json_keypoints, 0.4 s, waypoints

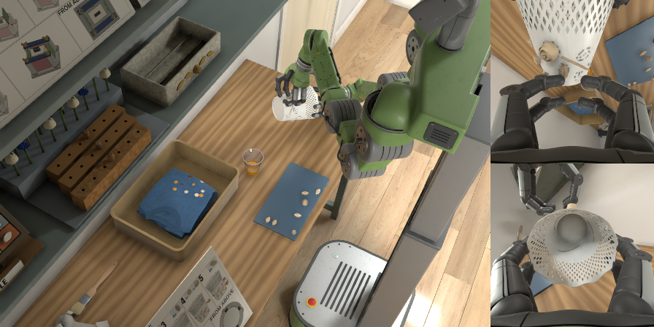R 437 -246 162, 57 81 14, 81 -53 -23, 112, tips 18 -64 147, 18 64 147, -18 64 147, -18 -62 147. L 484 -150 234, 22 25 -94, -83 55 -5, 21, tips 19 19 131, 18 -18 131, -18 -17 131, -18 17 130. Base. Camera -22 1138 1606, 28 -55 -78, -87 -49 3
{"right": {"points": [368.2, -342.9, 145.2, 382.9, -210.5, 176.8, 490.4, -281.0, 146.5], "thumb": [18.3, -64.5, 147.1], "index": [18.4, 63.6, 147.0], "middle": [-18.4, 63.6, 146.9], "ring": [-18.4, -62.3, 147.1]}, "left": {"points": [457.2, -180.4, 346.8, 466.6, -139.2, 232.6, 500.5, -161.7, 234.6], "thumb": [18.7, 18.5, 130.7], "index": [18.4, -18.2, 131.2], "middle": [-18.4, -17.2, 130.6], "ring": [-18.4, 17.0, 130.4]}, "base": [0.0, 0.0, 0.000]}

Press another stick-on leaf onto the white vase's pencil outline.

{"right": {"points": [369.1, -343.8, 144.2, 389.3, -215.4, 174.7, 484.9, -277.4, 148.3], "thumb": [17.4, -35.5, 150.0], "index": [19.4, 23.5, 148.0], "middle": [-17.4, 22.6, 147.9], "ring": [-17.4, -25.3, 148.1]}, "left": {"points": [459.0, -181.7, 341.7, 467.2, -140.1, 227.5, 501.6, -162.9, 229.2], "thumb": [18.7, 19.7, 130.7], "index": [18.4, -18.3, 131.2], "middle": [-18.4, -17.5, 130.7], "ring": [-18.4, 17.4, 130.5]}, "base": [-0.3, 0.5, 0.000]}
